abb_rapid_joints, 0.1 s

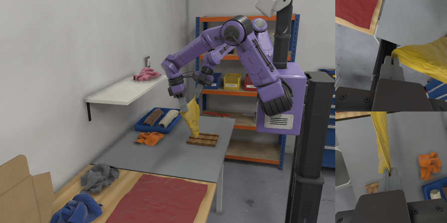R joints 166 39 24 131 -34 -37 -32, 436 -125 319, 30 39 -87, 95 -12 28, 2. L joints 155 2 21 98 22 -85 55, 443 115 321, -26 -5 -96, 17 -99 1, 3. Torso joints 805. Base. Camera 148 1323 732, 28 -90 -32, -96 -29 -3
T_ROB_R: MoveAbsJ [166.0,38.6,24.5,131.1,-34.4,-37.2,-31.9], vmax, fine, tool0;
T_ROB_R: g_MoveTo 2.4;
T_ROB_L: MoveAbsJ [154.5,2.0,20.9,98.3,21.7,-85.1,55.1], vmax, fine, tool0;
T_ROB_L: g_MoveTo 2.5;
Set_torso [805.4];
Set_base [0.0,0.0,0.0];

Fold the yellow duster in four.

T_ROB_R: MoveAbsJ [161.5,53.4,23.4,131.0,-32.6,-36.8,-40.8], vmax, fine, tool0;
T_ROB_R: g_MoveTo 3.1;
T_ROB_L: MoveAbsJ [154.6,1.9,20.7,98.3,21.6,-85.3,55.2], vmax, fine, tool0;
T_ROB_L: g_MoveTo 3.3;
Set_base [-0.1,0.0,0.0];
